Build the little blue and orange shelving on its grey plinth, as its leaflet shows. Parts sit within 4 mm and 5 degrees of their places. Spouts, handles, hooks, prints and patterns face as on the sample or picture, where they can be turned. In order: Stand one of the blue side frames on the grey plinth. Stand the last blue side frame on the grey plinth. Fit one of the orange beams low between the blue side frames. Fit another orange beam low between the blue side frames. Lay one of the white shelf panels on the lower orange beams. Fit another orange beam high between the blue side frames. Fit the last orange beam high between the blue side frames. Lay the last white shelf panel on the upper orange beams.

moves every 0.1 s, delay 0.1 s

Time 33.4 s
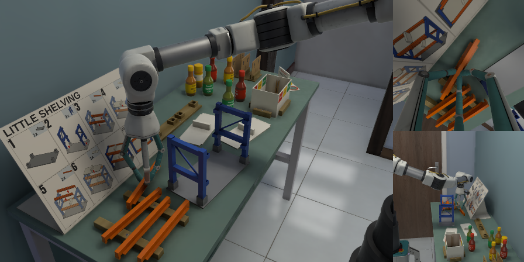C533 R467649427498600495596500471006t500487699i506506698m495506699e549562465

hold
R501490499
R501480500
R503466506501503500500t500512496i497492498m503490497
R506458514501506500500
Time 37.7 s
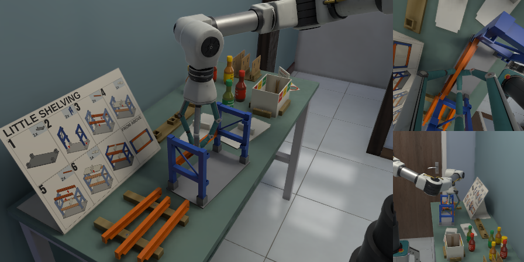C533 R501635445496600502579504439009t500485700i507506698m494506698e577557494

Rt500498500i503501500m497501500
Rt500493500i509504501m489505501
Rt500494500i509503501m490504501
Rt500497500i507502501m492502501
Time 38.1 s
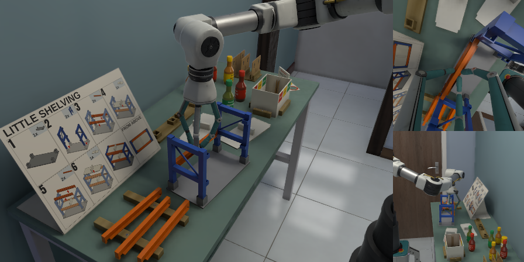C533 R501635445496600502579504439025t500479700i514510699m485511699e577557494

Ri504501501m497500500
R501493499
R501484499
R500469499
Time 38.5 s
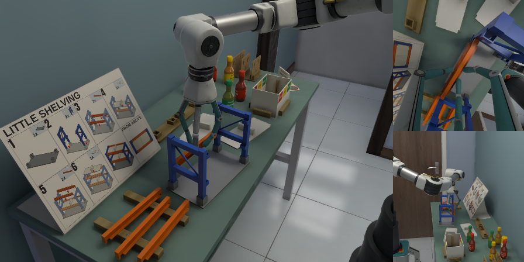C533 R501634445496600502579504439029t500479700i518511700m482511699e577557494

R500455498
R499444495500499499500
R498439490500498499500
R495444478
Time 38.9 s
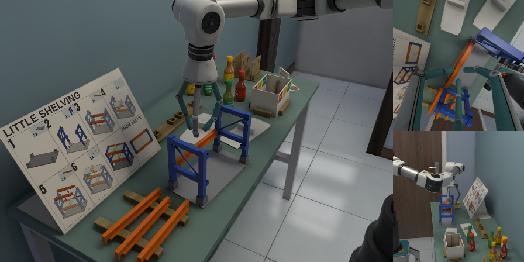C533 R501617445497600502580504440029t500479700i518511700m482511699e575549496

R490457464500497499500
R486474450500497499500
R483491441500497499500
R482502436499497499500
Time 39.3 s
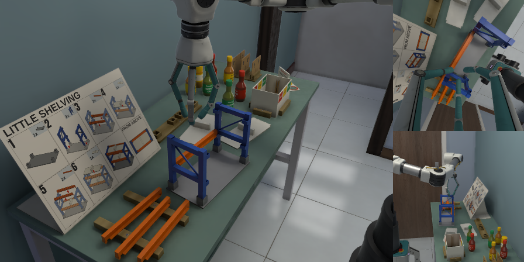C533 R497606430497600502582503442029t500479700i518511700m482511699e563545489

R482508435499497499500
R482510435499497499500
R482511435500497499500
R483515436500497500500
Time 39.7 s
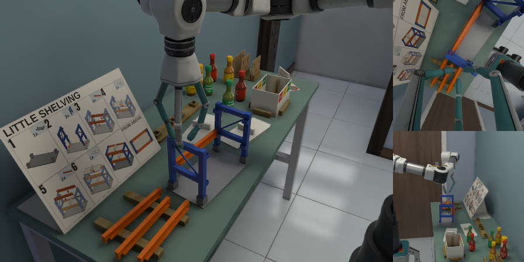C533 R491608411499600501583501445029t500479700i518511700m482511699e553546478

R484522438500497500500
R486533446499497500500
R488545457499497500500
R492554472
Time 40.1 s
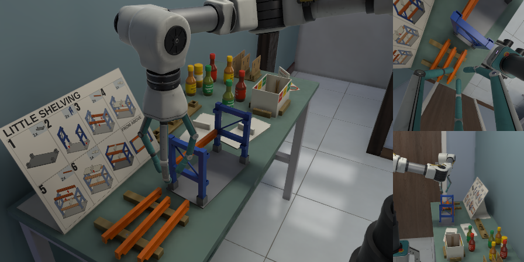C533 R485617392500600501585500448029t500479700i518511700m482511699e542550462

R496558484
R499553493500499500500
R500543497
R501528499
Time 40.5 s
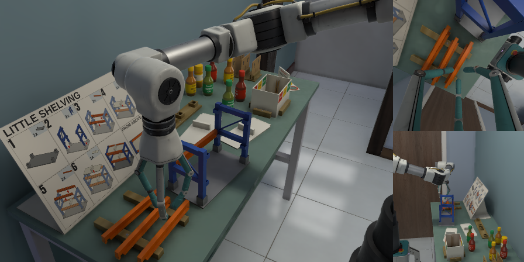C533 R484636386501600500586499449029t500479700i518511700m482511699e541558454

R501515499500499501500
hold
hold
hold
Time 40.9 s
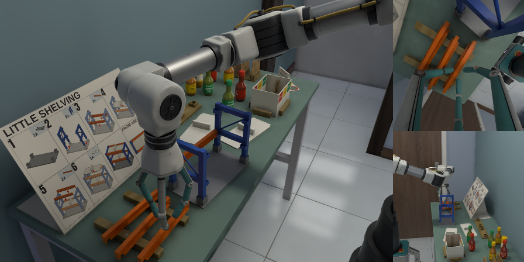C533 R484641386500600500587500450029t500479700i518511700m482511699e542562453

R500507499
R500515498t500503500i498498500m502499500
R500520498t500505500i496497500m504498500
R500519498t500505500i496497500m504498500
R501512499t500505500i495498500m504498500
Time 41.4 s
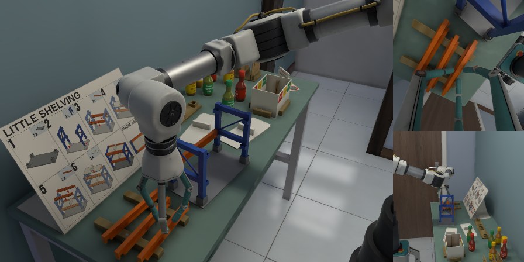C533 R484645386500600500587500450024t500482700i516509700m484510699e543564452

Rt500505500i495498500m504498500
Rt500505500i495498500m504497500
Rt500501500i500499500m504497500
Rm504497500
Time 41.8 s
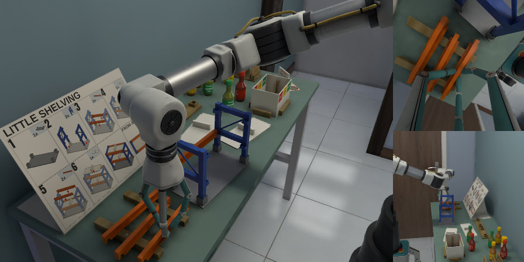C533 R484649386500600500587500450014t500486700i511507700m489507700e543565452

R500500499t500504499i497497499m502498499
Rt500509497i490494496m506496497
Rt500513496i486491495m511492495
Ri489491495
Ri494491497m508491496
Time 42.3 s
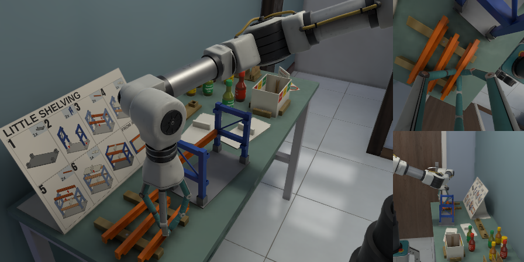C533 R484649386500600500587500450007t500488700i505507698m494507698e543565452

Ri496491497m506492496
hold
R500494499m505491497
R500483499
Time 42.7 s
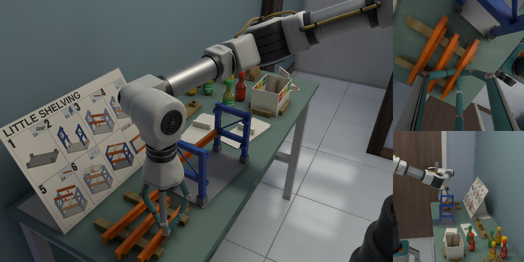C533 R484649386500600500587500450006t500488700i506506698m494506698e543565452

R500467499500501500500
R500450499i492493496m507494497
R501438499
R501431499500501500500
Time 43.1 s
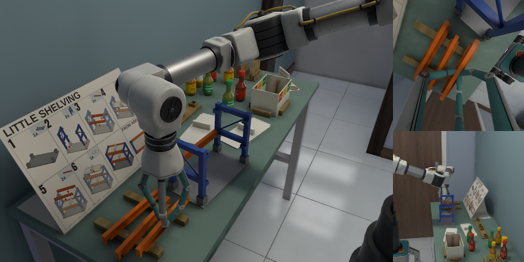C533 R483640386500600500586500450006t500487700i505506698m494506698e542561453

R503429499
R506429499501502500500
R517438501501502500500
R531454503501502501500
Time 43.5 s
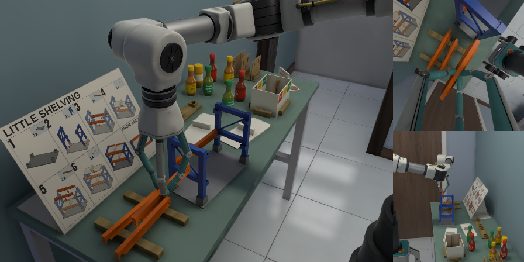C533 R484617386499600500586501448006t500488700i505506698m494506698e539550456

R545475506501502501500
R557497508501502501500e516496531
R562512512501503500500e521501535
R563522518501503500500e527507537
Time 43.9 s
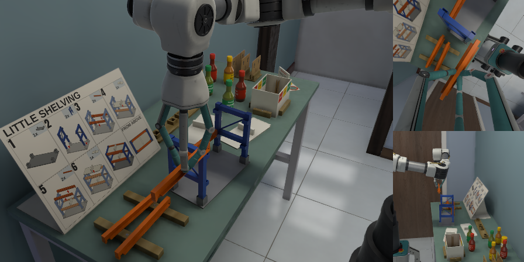C533 R497606388497600501584503446006t500488700i505506698m494506698e542546464

R557526528e534514540
R548528539500503500500e541515544
R537529550501503500500
R525527558501503500500
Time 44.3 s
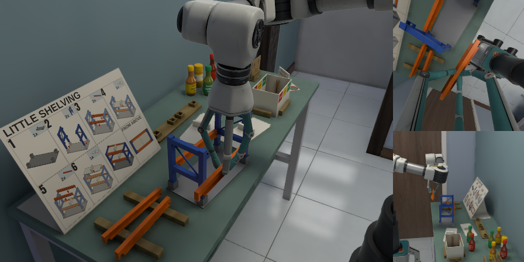C533 R516614396496600502583504444006t500488700i505506698m494506698e553549477

R517525561501502500500
R511523561501502500500
R508521552501502500500
R505519538
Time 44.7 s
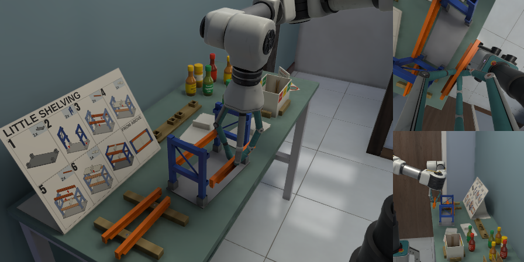C533 R524623417496600502581505441006t500488700i505506698m494506698e570551492

R503515522501501500500
hold
hold
Rt500511496i493491496m507492496
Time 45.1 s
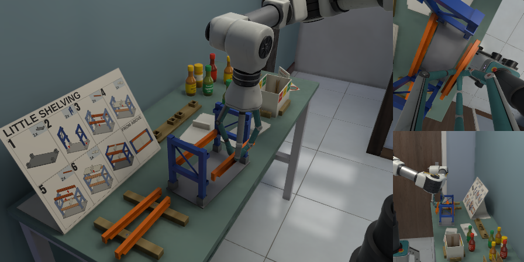C533 R525629427496600503580505440006t500488700i505506698m494506698e579552497

hold
hold
R499501501500502501500
R498503503501503502500
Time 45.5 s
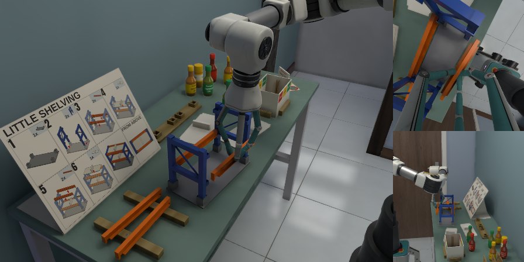C533 R525629428496600503580505440006t500488700i505506698m494506698e579552497

R496504504501504502500
R495502504
R494501502500502501500
R494500501
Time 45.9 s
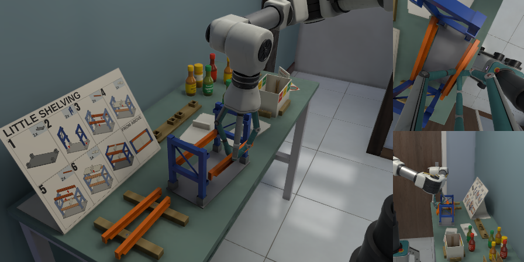C533 R524631429494600504577507437006t500488700i505506698m494506698e580553497

R494500501500499500500
R494500502500497500500
R495500503500496500500
R496502504500496500500i493493496m506493497
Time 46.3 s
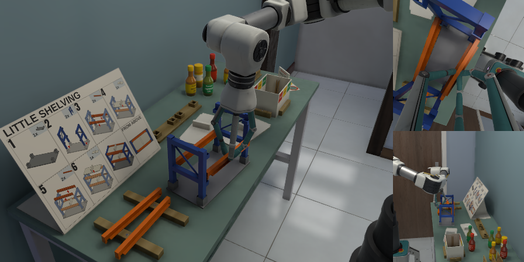C533 R521631430494600504578507438006t500488700i505506698m495506698e580553497

R497505503500497500500
R499509501
R500509499
R500507499
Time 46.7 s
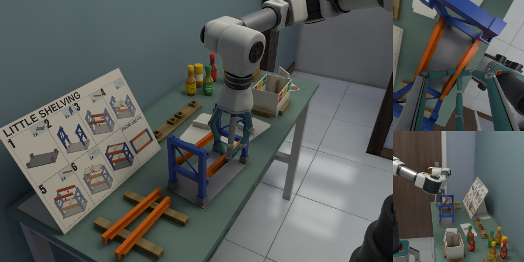C533 R520634431494600503580507441006t500488700i505506698m494506698e580554497

R500504499
hold
hold
hold
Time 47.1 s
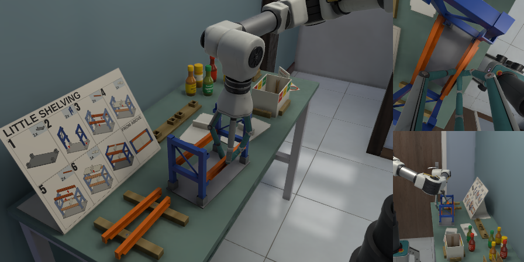C533 R520635431494600503580507441006t500488700i505506698m494506698e580554497

R501499499t500505498i496496498m503496498
R500498499t500499500i500500501m500500501
Ri501500500m499500500
R500498499t500499500i502501500m499501500
Rt500499500m498501500
Rt500498500i503501500m497501500
Rt500493500i509503501m492503501
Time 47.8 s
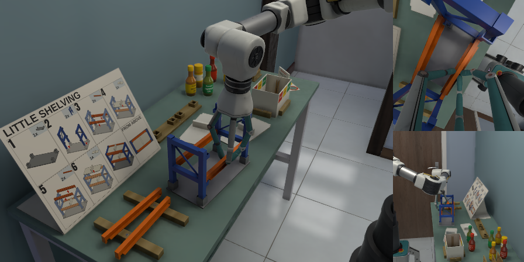C533 R520635431494600503580507441011t500485700i507508698m492508698e580554497

Ri510503501m491503501
Rm493502501
R500498498t500500499
R500490498500498500500t500499500i503501501m497501501
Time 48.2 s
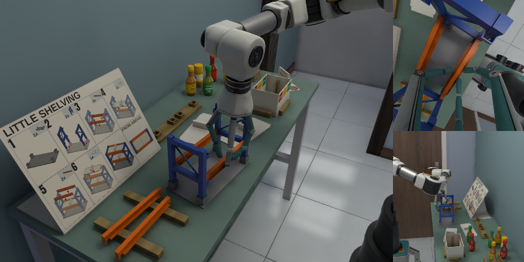C533 R520635431494600503580507441028t500479700i517511699m483511699e580554497

R500479499500497500500t500499500
R500462499500494500500m498500500e499478506
R501449500500491500500i501500500
R504440503500486499500
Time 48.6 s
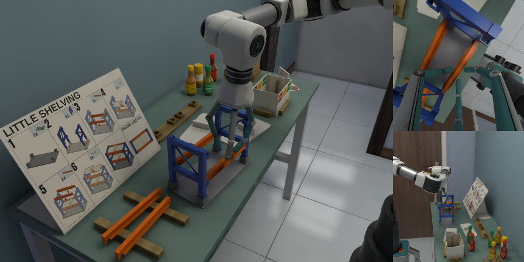C533 R520625431494600503584507446031t500478700i519511700m481511700e580548499

R508440508500483499500
R514450517500480499500
R520464525500478499500
R527481534500476498500
